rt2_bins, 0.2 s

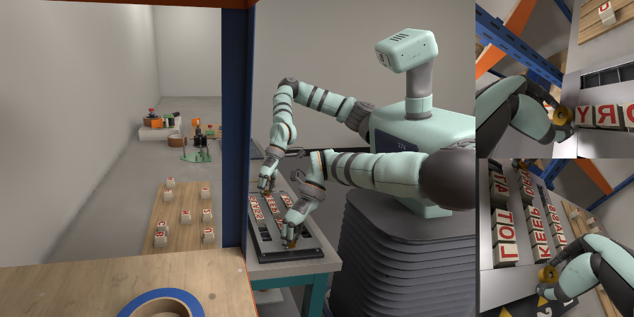R 518 -79 39, 0 0 -100, 76 65 0, 19, tips 13 17 104, 13 62 106, 6 37 61. L 521 173 38, 0 0 -100, -78 -63 0, 19, tips 13 -17 104, 12 -62 105, 6 -36 61. Base. Camera 744 680 470, -15 -92 -37, -99 16 2

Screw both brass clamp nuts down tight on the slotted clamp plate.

0 128 128 128 128 128 131 206 128 130 128 127 124 128 128 128 129 128 128 128 128 128 131 206 128 125 128 127 132 129 128 128 128 128 128 128
